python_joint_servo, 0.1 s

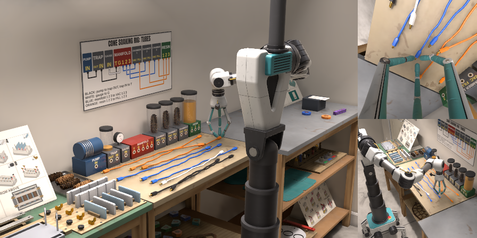R joints 55 66 -71 106 69 -84 36, 514 -426 912, 0 -8 -100, 100 6 0, 17, tips 0 -15 200, 13 7 199, -13 7 199. Torso joints 476. Base. Camera -890 1451 1634, 64 -72 -26, -75 -66 0
arm.servo_j([0.954, 1.151, -1.239, 1.848, 1.200, -1.458, 0.626])
arm.gripper.move(0.017)
arm.move_thumb(0.000, -0.015, 0.200)
arm.move_index(0.013, 0.007, 0.199)
arm.move_middle(-0.013, 0.007, 0.199)
torso.move(0.476)
base.move(0.000, 0.000, 0.000)

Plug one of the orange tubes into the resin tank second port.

arm.servo_j([0.914, 1.095, -1.261, 1.812, 1.146, -1.418, 0.657])
arm.move_index(0.013, 0.008, 0.199)
arm.move_middle(-0.013, 0.008, 0.199)
